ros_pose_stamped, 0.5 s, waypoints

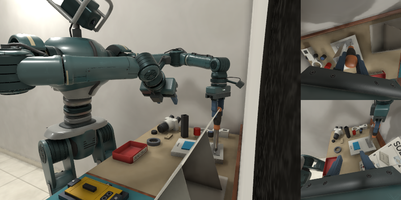R 438 89 295, -19 79 -59, 97 24 1, 54. L 553 312 212, 0 0 -100, -29 -96 0, 29. Base. Camera 793 -459 418, -61 77 -18, 79 62 -2
right_pose: {position: {x: 0.4385, y: 0.0889, z: 0.2945}, orientation: {x: -0.546, y: -0.704, z: -0.284, w: 0.355}}
right_gripper: {position: 0.0544}
left_pose: {position: {x: 0.5526, y: 0.3125, z: 0.2116}, orientation: {x: -0.989, y: 0.148, z: 0.000, w: 0.000}}
left_gripper: {position: 0.0287}
base: {forward: 0.0000, left: 0.0000, turn_left: 0.000}

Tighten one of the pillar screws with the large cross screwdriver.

right_pose: {position: {x: 0.4384, y: 0.0889, z: 0.2944}, orientation: {x: -0.551, y: -0.703, z: -0.279, w: 0.353}}
left_pose: {position: {x: 0.5539, y: 0.3125, z: 0.2121}, orientation: {x: -0.929, y: -0.371, z: 0.001, w: 0.000}}
left_gripper: {position: 0.0014}
base: {forward: 0.0000, left: -0.0001, turn_left: 0.000}
